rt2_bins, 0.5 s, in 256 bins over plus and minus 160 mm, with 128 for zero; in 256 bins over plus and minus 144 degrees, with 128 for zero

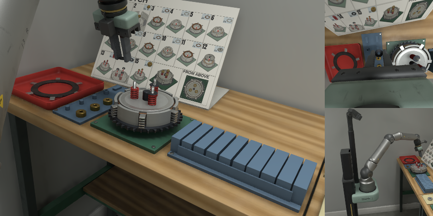R 659 308 128, 28 0 -96, 0 -100 0, 22. Camera 23 -223 372, 77 48 -43, 55 -83 7

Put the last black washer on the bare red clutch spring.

0 77 62 134 128 128 128 255
